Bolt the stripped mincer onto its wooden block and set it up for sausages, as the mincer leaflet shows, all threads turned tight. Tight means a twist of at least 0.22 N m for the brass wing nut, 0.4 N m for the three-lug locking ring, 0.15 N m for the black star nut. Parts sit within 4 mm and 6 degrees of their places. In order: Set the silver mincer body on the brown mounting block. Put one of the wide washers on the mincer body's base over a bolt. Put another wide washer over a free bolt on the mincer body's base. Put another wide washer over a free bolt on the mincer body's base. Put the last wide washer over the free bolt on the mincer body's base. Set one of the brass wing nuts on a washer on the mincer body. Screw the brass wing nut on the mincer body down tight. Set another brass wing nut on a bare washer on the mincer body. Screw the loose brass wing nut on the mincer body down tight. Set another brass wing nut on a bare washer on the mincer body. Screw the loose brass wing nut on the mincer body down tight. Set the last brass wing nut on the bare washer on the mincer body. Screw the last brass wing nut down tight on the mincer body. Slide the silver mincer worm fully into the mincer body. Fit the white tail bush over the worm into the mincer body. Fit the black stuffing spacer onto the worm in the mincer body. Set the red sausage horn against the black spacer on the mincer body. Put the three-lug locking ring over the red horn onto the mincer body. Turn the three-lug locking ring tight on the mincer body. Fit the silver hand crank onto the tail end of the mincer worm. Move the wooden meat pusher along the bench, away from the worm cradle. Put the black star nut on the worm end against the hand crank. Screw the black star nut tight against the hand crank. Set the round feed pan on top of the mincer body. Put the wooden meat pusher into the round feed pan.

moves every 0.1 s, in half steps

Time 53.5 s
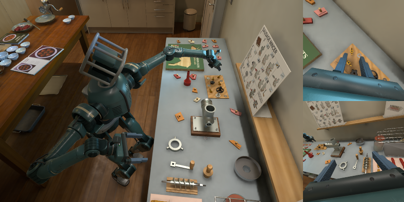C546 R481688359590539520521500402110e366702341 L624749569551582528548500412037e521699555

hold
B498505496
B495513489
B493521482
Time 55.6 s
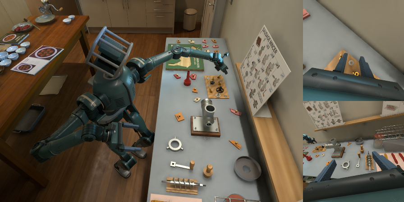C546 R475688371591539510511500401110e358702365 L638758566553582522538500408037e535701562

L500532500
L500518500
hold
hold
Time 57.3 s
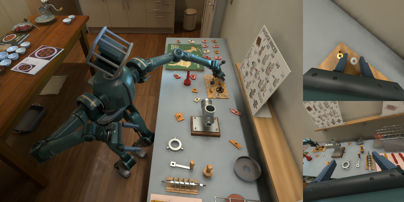C546 R475688371591539510511500401110e358702365 L637774565553582522537500407037e536706560

hold
L500500500500500500482
hold
hold
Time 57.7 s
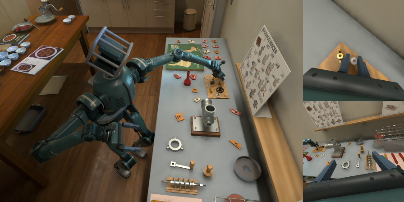C546 R475688371591539510511500401110e358702365 L637774565553582522537500407019e536706560

hold
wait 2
L500500500500500500518
hold
hold
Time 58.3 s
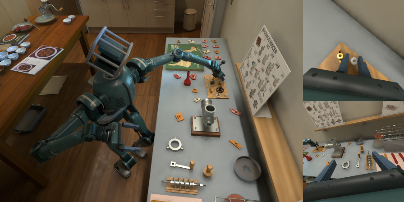C546 R475688371591539510511500401110e358702365 L637774565553582522537500407031e536706560

hold
hold
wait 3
L500478498498504498500
L503456494498512498500
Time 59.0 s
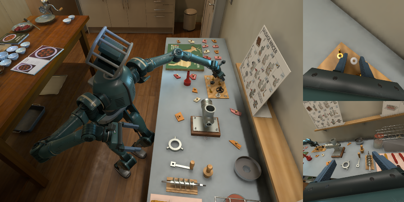C546 R475688371591539510511500401110e358702365 L637773565554582521536500407037e536706561

L506444489498528498500
L511444479498546498500
L512446475497554495500
L510448471495556493500
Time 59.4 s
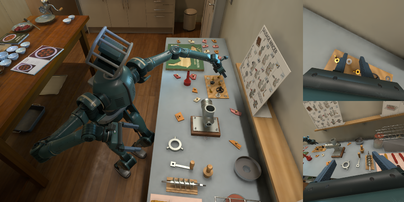C546 R475688371591539510511500401110e358702365 L639761561559581503509498400037e532704566

L506460460497556493500
L502474446497558493500
L497490427497558491500
L491502414498558490500
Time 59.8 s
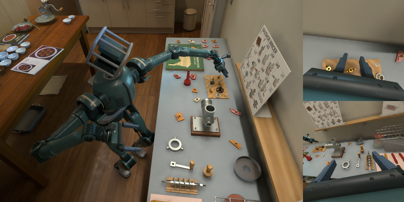C546 R475688371591539510511500401110e358702365 L639755550559577476467496406037e532705567

L484516401498556490500
L482524392498556490500
L481526396498552490500
L483522413497544491500e518510474
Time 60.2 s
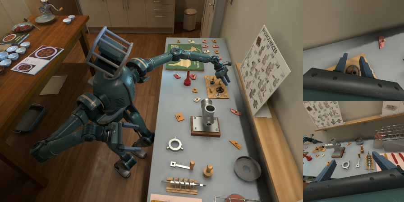C546 R475688371591539510511500401110e358702365 L636759529550573453433498426037e534708563

L486516433497534493500
L491510454499524496500
L495506477498512498500
hold
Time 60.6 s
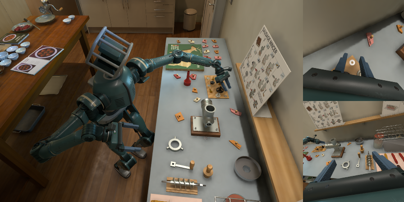C546 R475688371591539510511500401110e359702365 L633762518543570443420499439037e537709559

L500500500500500500500
hold
hold
hold
L500520500
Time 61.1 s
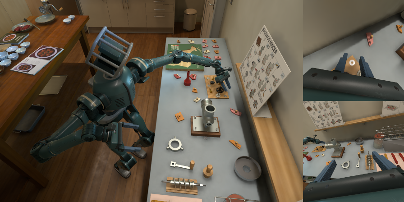C546 R475688371591539510511500401110e359702365 L633762518543570443420500439037e537709559

L502540500
L502550500
L502544500
L500528498502500500500
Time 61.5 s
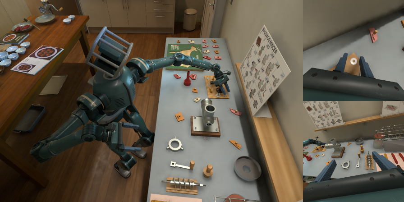C546 R475688371591539510511500401110e359702365 L634772518542571443420499440037e538713557

L500510500
hold
hold
L500502500
L500506500
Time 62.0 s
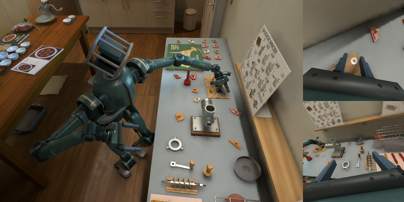C546 R475688371591539510511500401110e359702365 L634772518542571444420500439037e538714556

L500508500
L500508500
L500508500
L500508500500500498500
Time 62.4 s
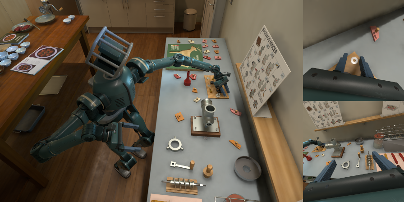C546 R475688371591539510511500401110e359702365 L634774518542571444420500439037e538714556

L500508500
L500510500
L502508500
hold
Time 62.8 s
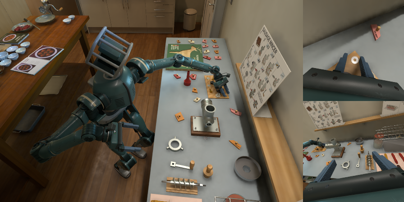C546 R475688371591539510511500401110e359702365 L634776518543571444420500439037e538715555

hold
hold
L498500500498500500500
L498502500
hold
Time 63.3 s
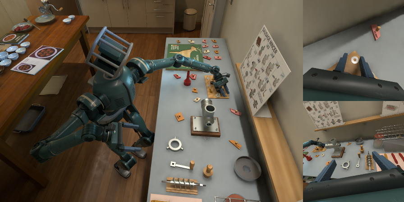C546 R475688371591539510511500401110e359702365 L633776518543570443420500439037e538716555

hold
L500500498500502500482
hold
hold
